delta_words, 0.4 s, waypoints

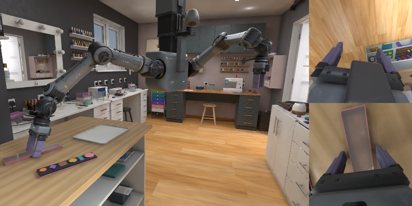R -547 384 785, -22 94 -26, -77 0 64, 81. L 572 90 1015, 0 100 0, -68 0 -73, 94. Base. Camera 401, 0 19 98, 100 -2 0

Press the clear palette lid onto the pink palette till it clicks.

R close 31
